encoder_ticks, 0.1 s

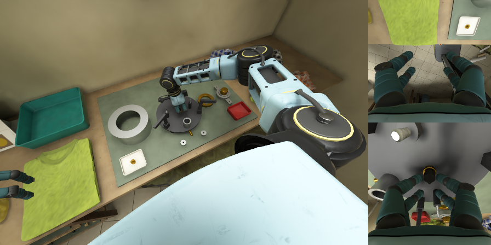R joints 76 43 -102 85 76 -80 67, 484 -275 77, -8 -21 -97, 93 -37 0, 24, tips 18 -20 131, 19 20 131, -19 20 131, -19 -20 131. L joints 98 84 -84 132 -79 98 -47, 346 294 313, 0 -3 -100, -11 -99 3, 62, tips 19 39 131, 19 -39 131, -19 -39 131, -19 39 131. Torso joints 780. Base. Head -34 59. Camera 110 -37 665, 43 -29 -86, -56 -83 0
2913,2543,890,3014,2911,1140,2813,24,18,-20,131,19,20,131,-19,20,131,-19,-20,131,3161,3005,1091,3551,1145,3167,1508,62,19,39,131,19,-39,131,-19,-39,131,-19,39,131,780,0,0,2048,1663,2719

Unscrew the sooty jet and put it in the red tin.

2885,2535,937,2954,2994,1113,3172,24,18,-20,131,19,20,131,-19,20,131,-19,-20,131,3161,3006,1091,3551,1146,3167,1508,62,19,39,131,19,-38,131,-19,-38,131,-19,39,131,781,0,0,2048,1663,2719
